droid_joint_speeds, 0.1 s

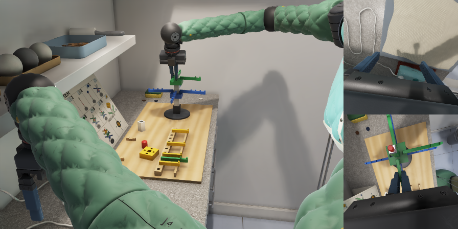R joints 68 77 -73 109 -110 96 123, 674 -593 231, -1 -28 -96, -100 4 0, 7. L joints 70 50 -68 99 78 -98 46, 808 302 244, 0 0 -100, 0 100 0, 110. Torso joints 873. Base. Camera 488 787 642, 13 -91 -40, -99 -14 -2

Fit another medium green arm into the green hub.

[-0.02, -0.01, -0.01, -0.01, -0.02, -0.03, 0.01, 1.00, 0.00, 0.00, 0.00, 0.00, 0.00, 0.00, 0.00, 0.00, 0.000, 0.000, 0.000, 0.00]
